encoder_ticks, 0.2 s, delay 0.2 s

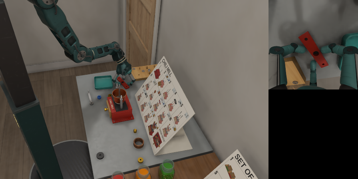R joints -11 14 64 -41 -71 -93, 465 7 -2, 0 0 -100, -44 90 0, 47, tips 0 -32 136, 28 16 136, -27 16 136. Torso joints 830. Base. Camera -202 -985 1025, 45 59 -67, 81 -58 3
1919,2202,2771,1578,1245,988,47,0,-32,136,28,16,136,-27,16,136,830,0,0,2048

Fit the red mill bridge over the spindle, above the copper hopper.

1919,2203,2767,1578,1247,990,37,0,-26,136,24,14,137,-22,13,137,830,0,0,2048
